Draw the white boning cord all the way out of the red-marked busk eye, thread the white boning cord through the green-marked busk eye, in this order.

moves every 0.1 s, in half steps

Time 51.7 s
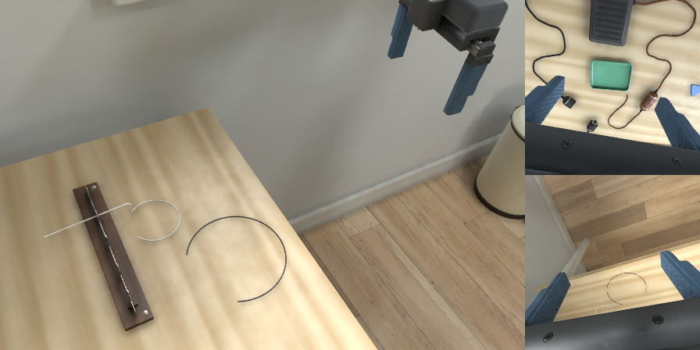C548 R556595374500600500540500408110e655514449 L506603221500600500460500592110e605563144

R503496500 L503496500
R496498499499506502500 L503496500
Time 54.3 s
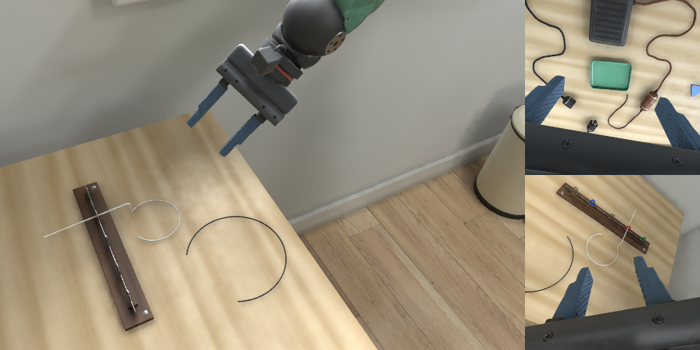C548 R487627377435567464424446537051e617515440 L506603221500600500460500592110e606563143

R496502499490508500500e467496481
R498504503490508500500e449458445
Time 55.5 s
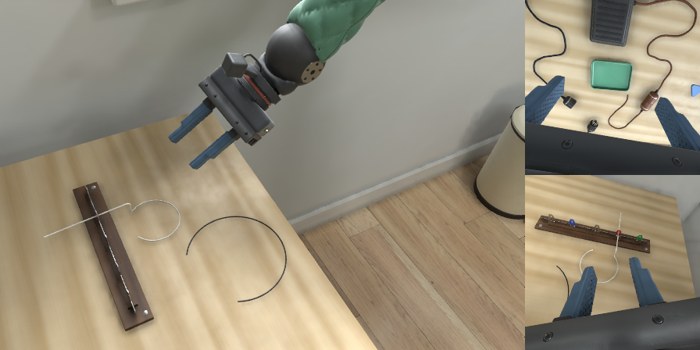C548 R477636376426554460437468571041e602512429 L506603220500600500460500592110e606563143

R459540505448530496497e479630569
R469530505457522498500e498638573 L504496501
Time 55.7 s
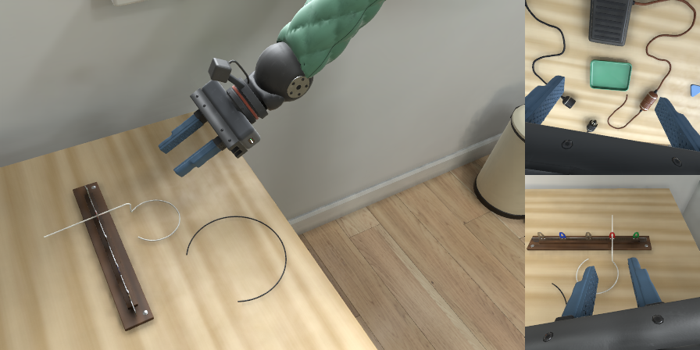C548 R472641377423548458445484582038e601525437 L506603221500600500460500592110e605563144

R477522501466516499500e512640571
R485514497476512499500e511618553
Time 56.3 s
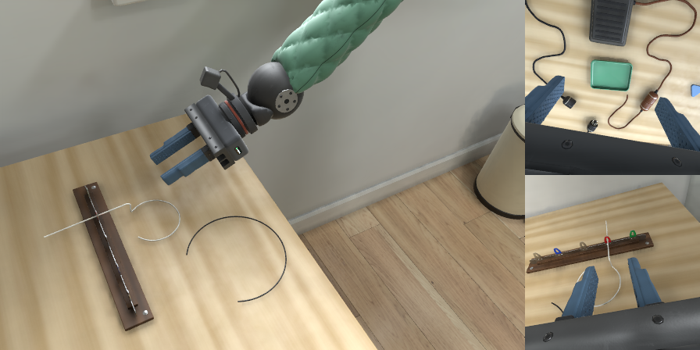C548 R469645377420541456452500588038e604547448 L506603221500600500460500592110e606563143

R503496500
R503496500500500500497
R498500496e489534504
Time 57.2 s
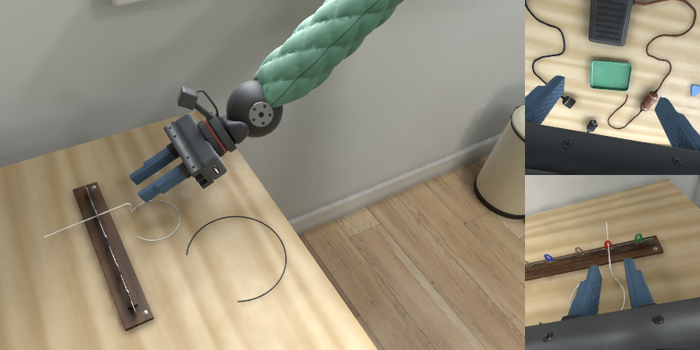C548 R460651371420541456452500588029e598560448 L506603221500600500460500592110e605563144

R480506483500500500497e468540489
R480508483e463526483
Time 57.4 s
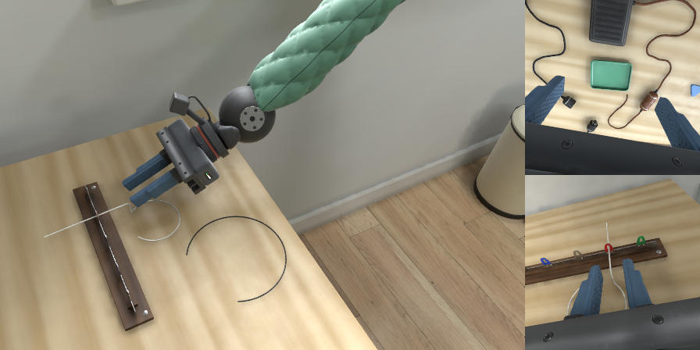C548 R458652370420541456452500588026e596563447 L506603221500600500460500592110e606563143

R479508482
R478508479
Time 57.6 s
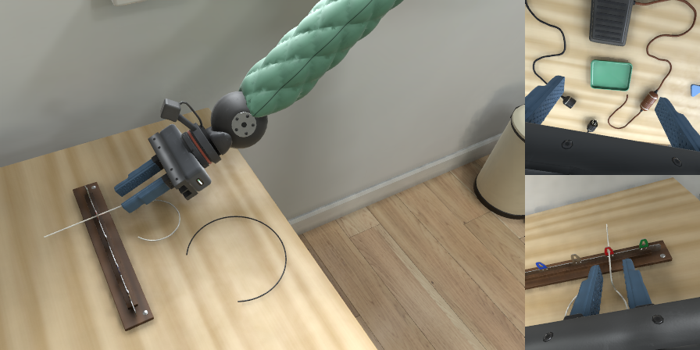C548 R454654367420541456452500588026e592563445 L506603221500600500460500592110e606563143

R480506483
R485500487
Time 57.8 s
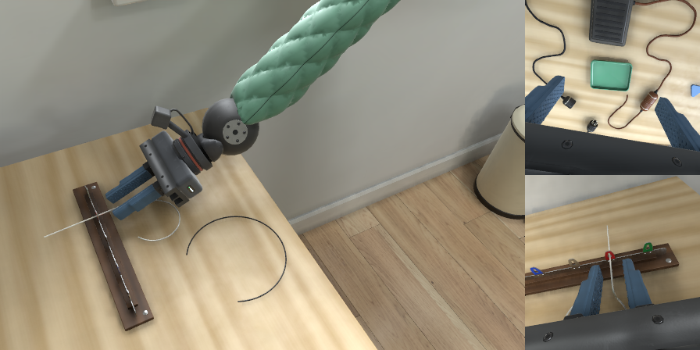C548 R451656365420541456452500588026e589564443 L506603221500600500460500592110e606563143

R494496491
R501492496
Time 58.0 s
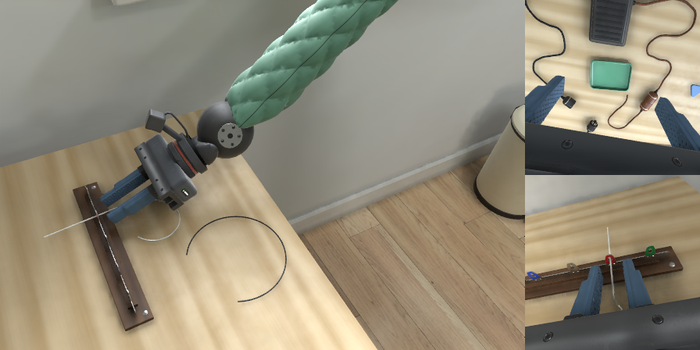C548 R450656365420541456452500588026e587565442 L506603221500600500460500592110e606563143

hold
R506492499500500503474
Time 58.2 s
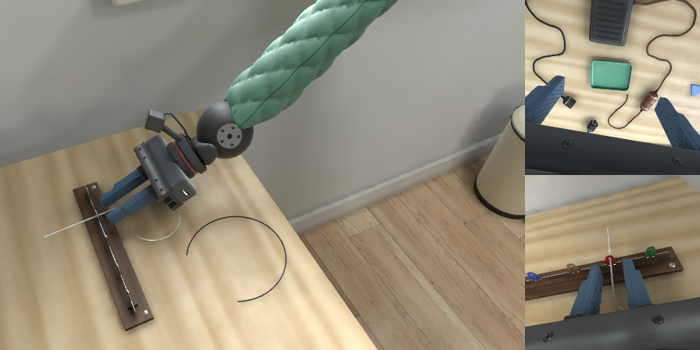C548 R450656364420541456452500588026e587564442 L506603221500600500460500592110e606563143

hold
R506494499500500500500
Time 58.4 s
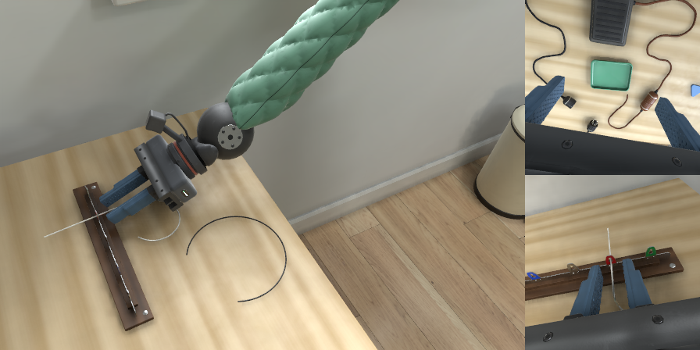C548 R450656364420540456452499588023e588565442 L506603221500600500460500592110e606563143

hold
hold
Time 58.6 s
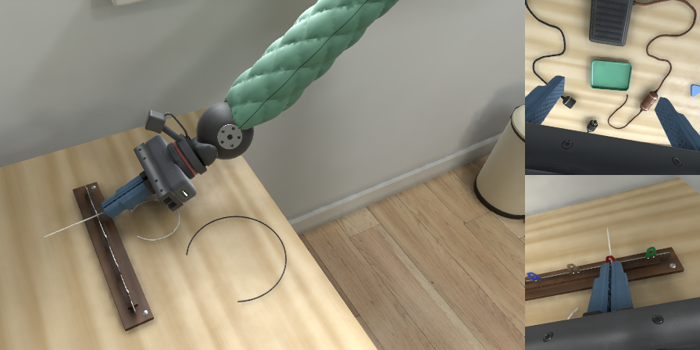C548 R449656364420540456452500588001e587565442 L506603221500600500460500592110e606563143

hold
R516490505
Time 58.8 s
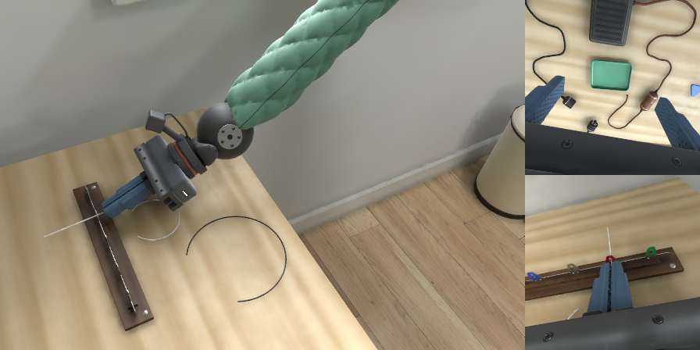C548 R450656364420540456452500588001e588565442 L506603221500600500460500592110e606563143

R527490510
R534488515
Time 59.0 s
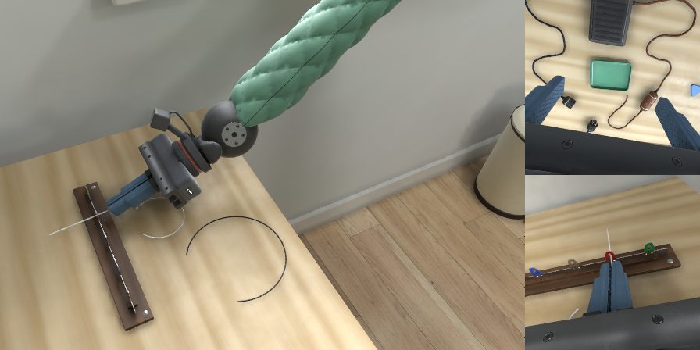C548 R452656366420541456452500588001e590565444 L506603221500600500460500592110e606563143

R537488517
R537488517e523516517
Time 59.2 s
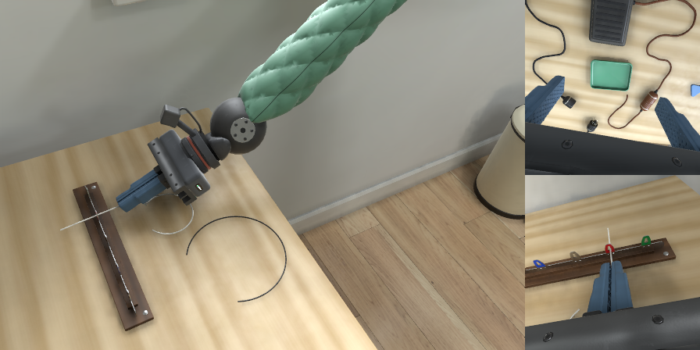C548 R455655368420540456452500588001e593565446 L506603221500600500460500592110e606563143

R535488516e521516515
R534492515e518514513
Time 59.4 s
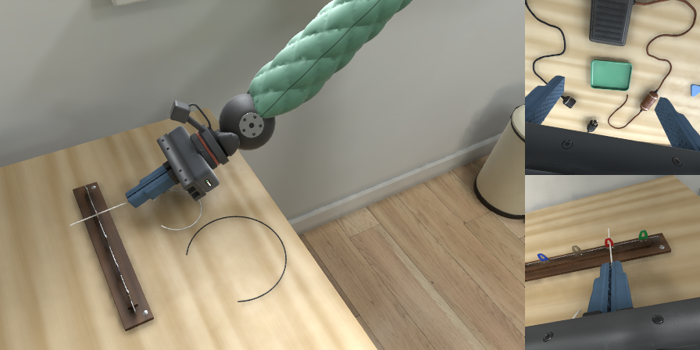C548 R458655369420540456452500588001e597565449 L506603221500600500460500592110e606563143

R532492514e520508513
R534494515e519510511
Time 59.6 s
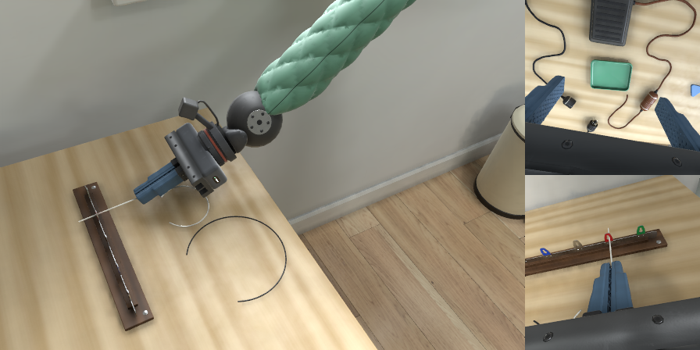C548 R462654371420540456452500588001e599565450 L506603221500600500460500592110e606563143

R533492517e519510511
R533490517e520506513
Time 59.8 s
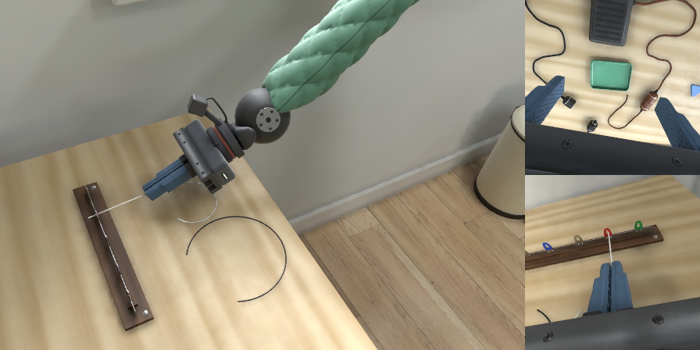C548 R465654373420540457452499588001e602563451 L506603221500600500460500592110e606563143

R534494515e517508510
R527494520e519510511
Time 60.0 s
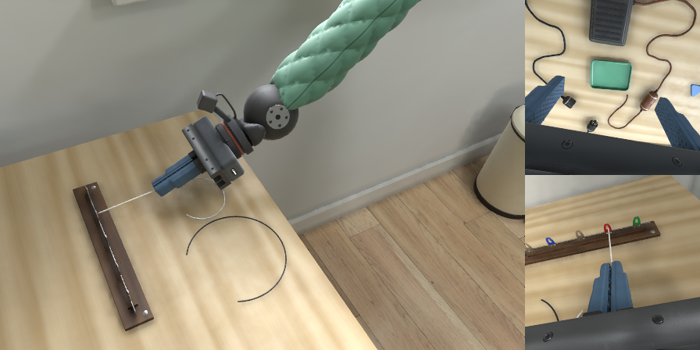C548 R468653375420540456452500588001e605561452 L506603221500600500460500592110e606563143

R515494531e518524513
R505494541e521532515
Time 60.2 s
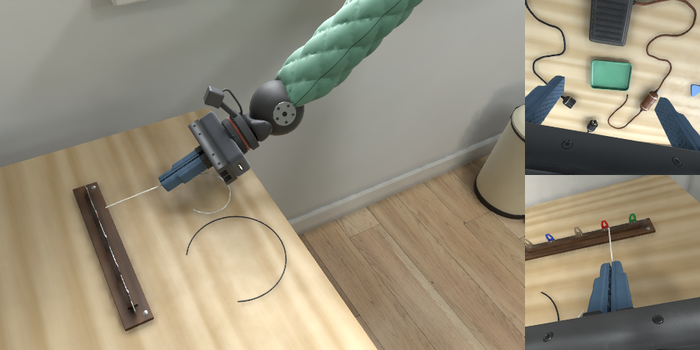C548 R470653378420541456452500588001e608561454 L506603221500600500460500592110e606563143

R497496538e515538513
R490496527e507544510
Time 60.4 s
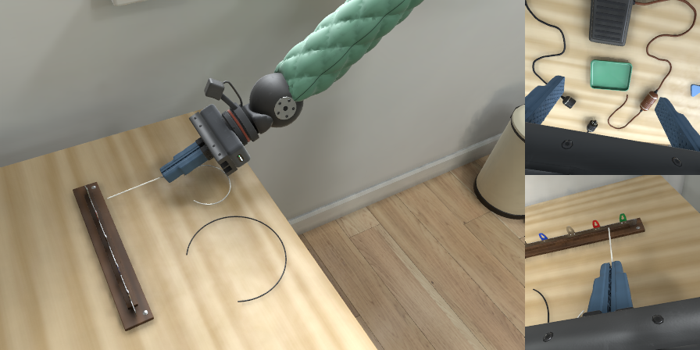C548 R469653382420541456452500588001e610563455 L506603221500600500460500592110e606563143

R483494523e500550507
R485496521e500554507
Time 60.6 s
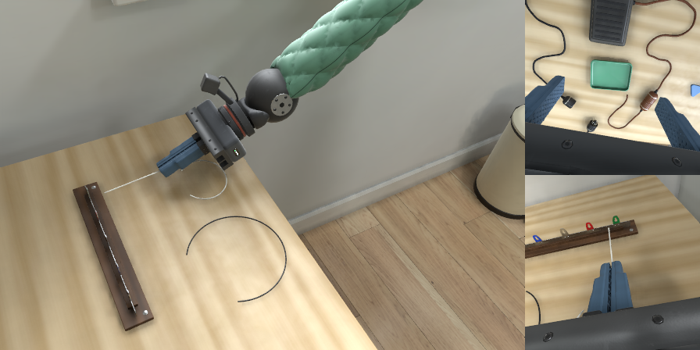C548 R467653385420541456452500588001e611566456 L506603221500600500460500592110e606563143

R482496514e494554505
R483498500e486550499
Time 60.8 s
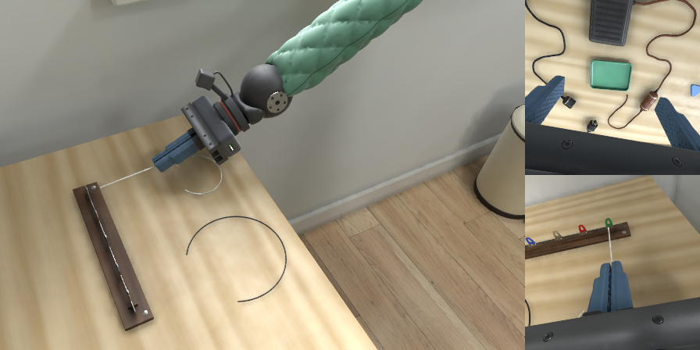C548 R465653387420541456452500588001e612570457 L506603221500600500460500592110e606563143

R488496496500502500500e485534497
Re488524499
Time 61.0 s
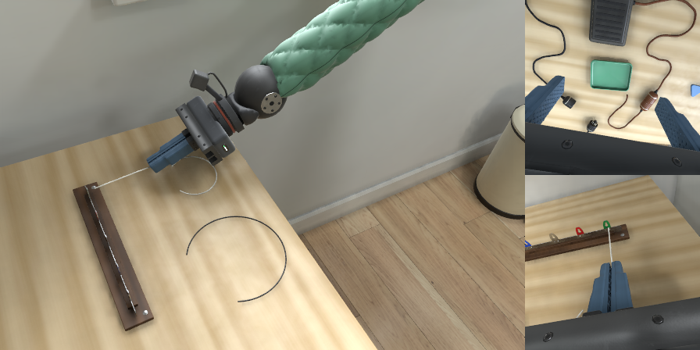C548 R463654387420541456452500588001e611572456 L506603221500600500460500592110e606563143

R504494495
hold
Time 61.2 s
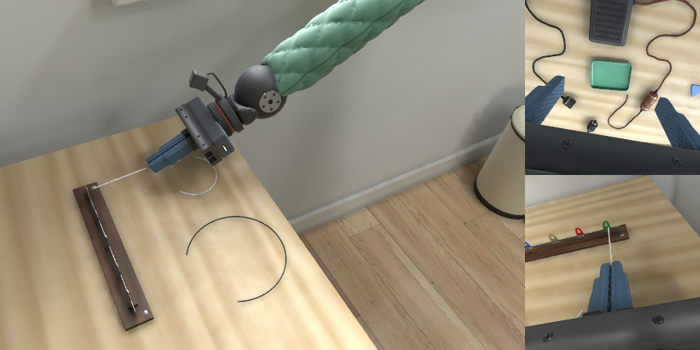C548 R463654387420541457453500588001e611571456 L506603221500600500460500592110e606563143

hold
hold
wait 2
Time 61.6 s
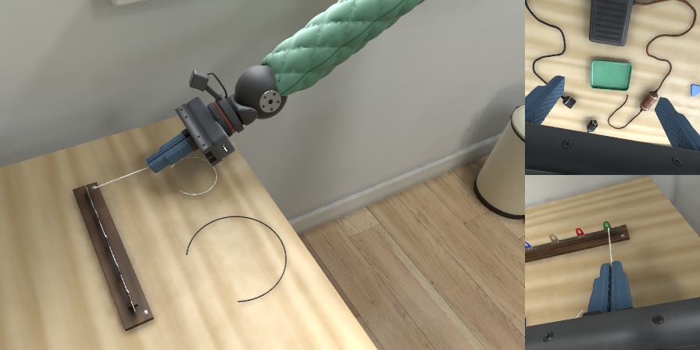C548 R463653386420541457453500588001e611571456 L506603221500600500460500592110e606563143

R504492495
hold
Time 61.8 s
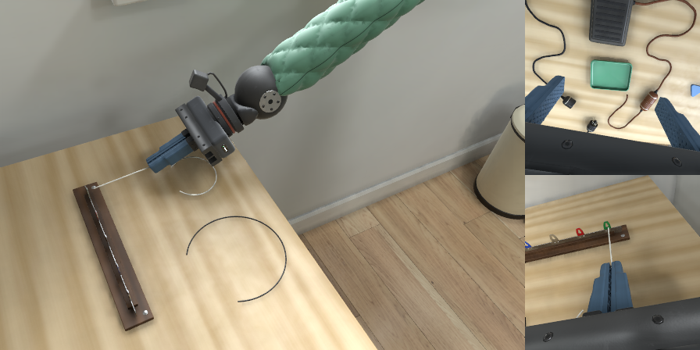C548 R463653386420541457453500588001e611571456 L506603221500600500460500592110e606563143

hold
hold
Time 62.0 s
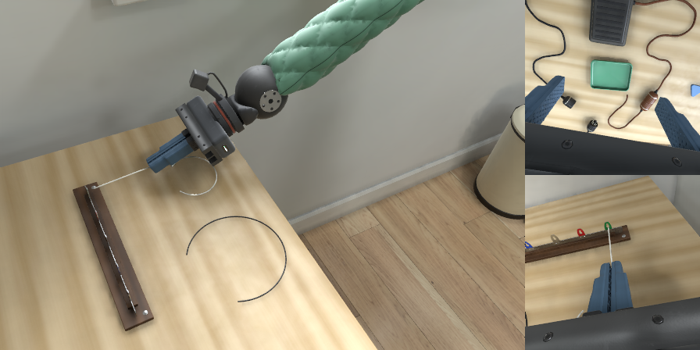C548 R463653386420541457453500588001e611571456 L506603221500600500460500592110e606563143

hold
R502496494
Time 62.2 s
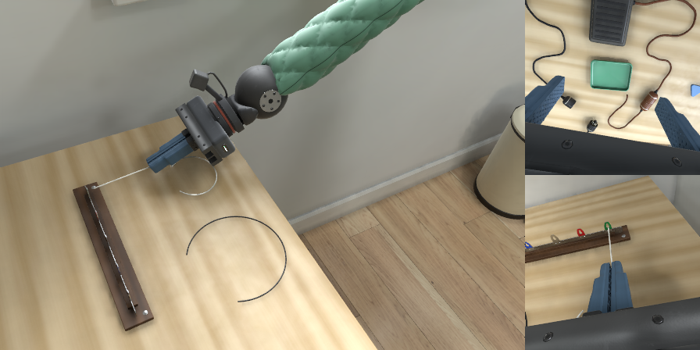C548 R463653386420541457453500588001e611571456 L506603221500600500460500592110e606563143

R500496493
R499498494
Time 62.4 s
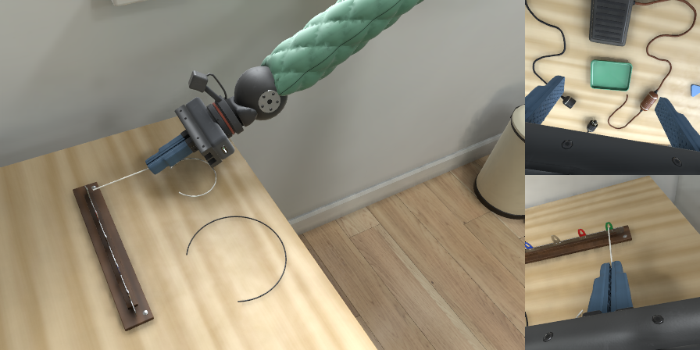C548 R463653385420541457453500588001e610570456 L506603221500600500460500592110e606563143

R496496495
R495496494
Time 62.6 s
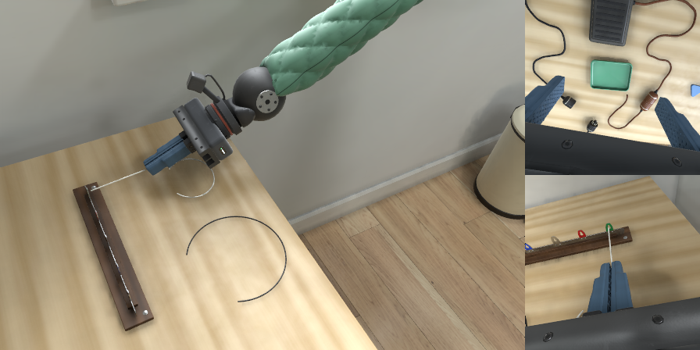C548 R462653385419541457453500588001e609571456 L506603221500600500460500592110e606563143

R492498494
R489496492
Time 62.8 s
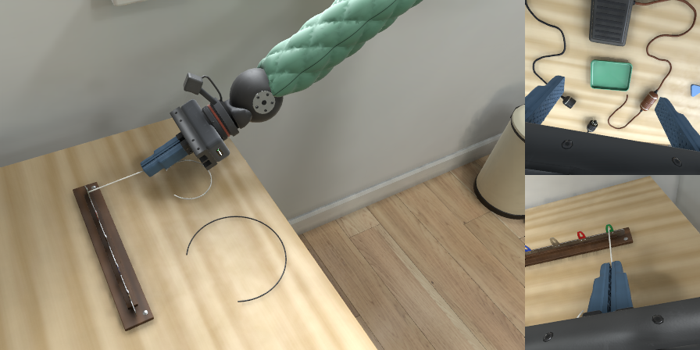C548 R461653384420541457453500588001e608571455 L506603221500600500460500592110e606563143

R487496490
R488498493
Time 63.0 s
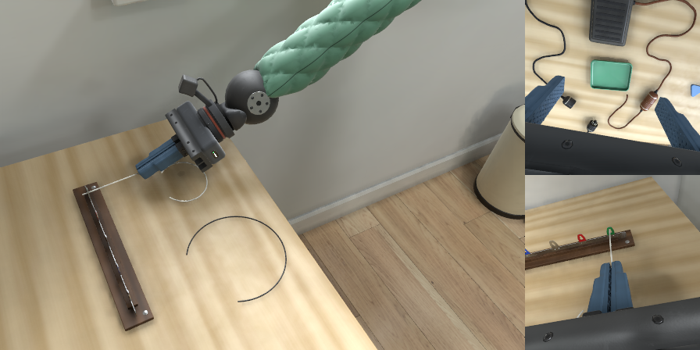C548 R459654383420541457453500588001e606572455 L506603221500600500460500592110e606563143

R491496496
R492494497
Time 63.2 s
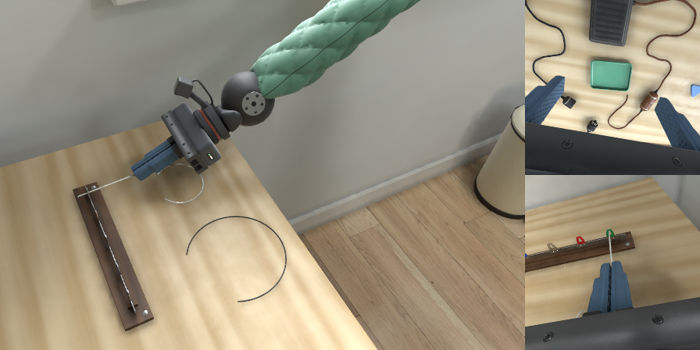C548 R457654382419541457453500588001e605573454 L506603221500600500460500592110e606563143

R492494497
R494496495
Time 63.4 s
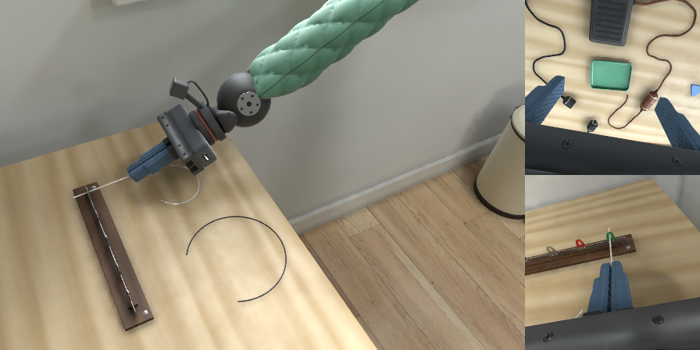C548 R456654381420541457453500588001e604573453 L506603221500600500460500592110e606563143

R495496496
R497494498
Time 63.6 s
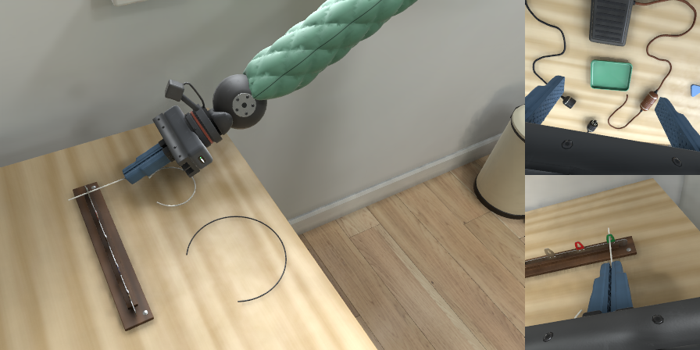C548 R454654380419541457453500588001e602574453 L506603221500600500460500592110e606563143

R498492496
R499492494
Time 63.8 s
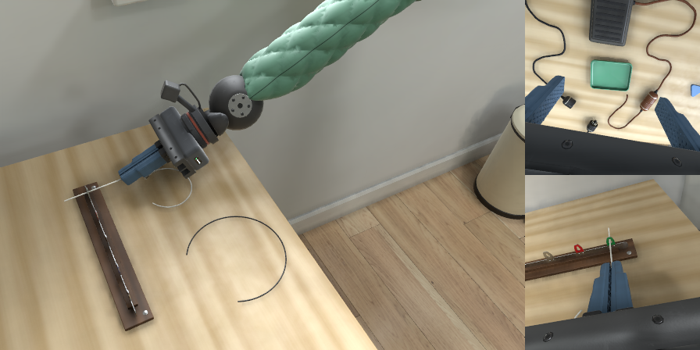C548 R453654380419541457453500588001e601574452 L506603221500600500460500592110e606563143

R499492494
R498492493
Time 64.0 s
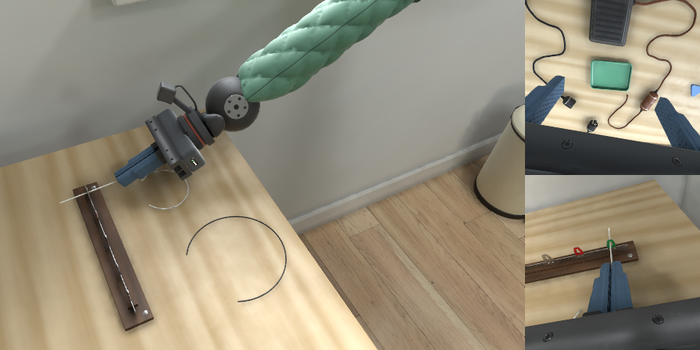C548 R451654379419541457453500588001e600575451 L506603221500600500460500592110e606563143

R496492492499498502500
R496490492
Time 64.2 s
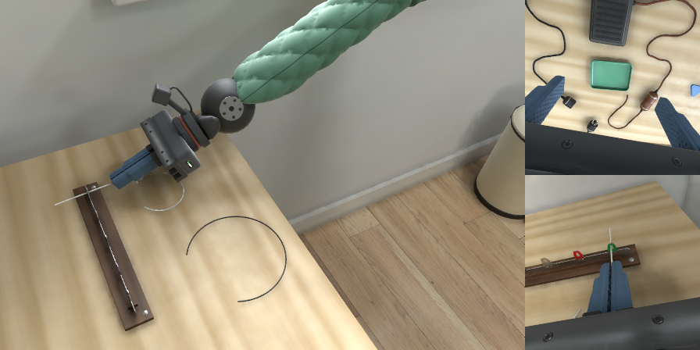C548 R449655378420540456452500588001e599577451 L506603221500600500460500592110e606563143

R496492492
R497490488
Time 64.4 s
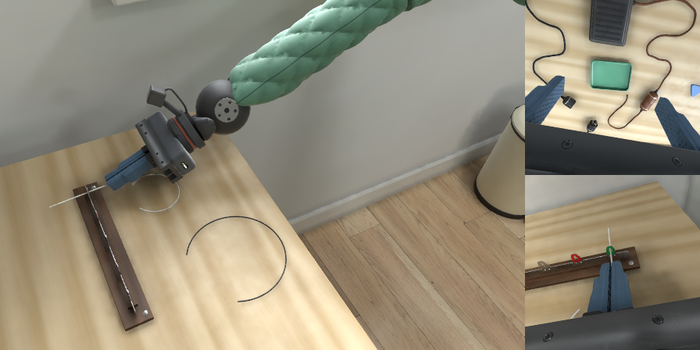C548 R448655377420540456452500588001e598579450 L506603221500600500460500592110e606563143

R493490485
R490490483
